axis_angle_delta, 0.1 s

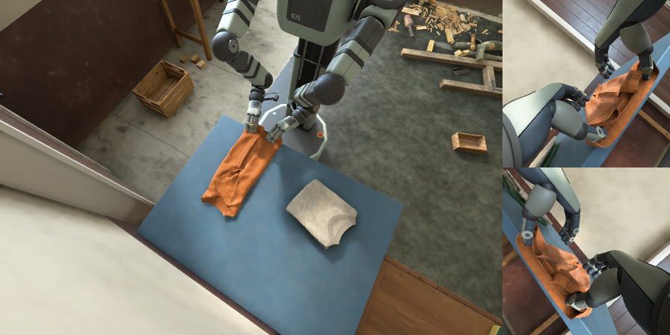R 424 -42 863, 61 21 -76, 71 27 65, 55, tips 13 5 105, 18 72 105, 3 72 105, -11 74 102. L 424 52 865, 60 -23 -77, -72 26 -64, 56, tips 13 -4 105, 17 -74 106, 3 -72 106, -11 -72 102. Base. Camera 872 258 1748, -30 -23 -93, -51 86 -5

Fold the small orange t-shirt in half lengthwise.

right position: -0.2 -0.2 -0.2; rotation: -0.20 0.98 -0.03 0.8; gripper: 4.6; thumb: 0.0 0.4 0.0; index: 0.0 -0.5 0.0; middle: 0.0 -0.5 0.0; ring: 0.0 -0.5 0.0
left position: -0.2 0.1 -0.2; rotation: 0.59 0.77 0.25 1.0; gripper: 4.8; thumb: 0.0 -0.5 0.0; index: 0.0 0.3 0.0; middle: 0.0 0.5 0.0; ring: 0.0 0.5 0.0
base: 0.0 0.0 0.0
